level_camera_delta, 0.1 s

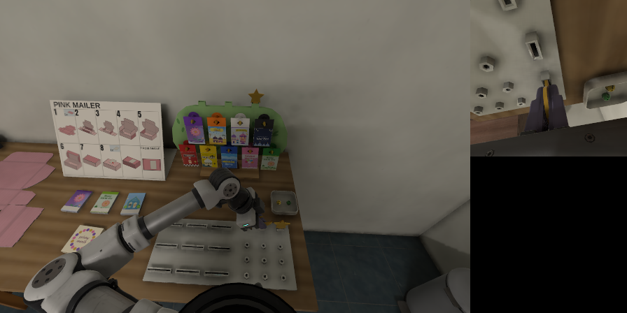R 85 598 317, 50 86 -3, 5 1 100, 4. Base. Camera 1402, 0 69 72, 100 0 0

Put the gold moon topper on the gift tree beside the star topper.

R500492500500500500496 B500500500
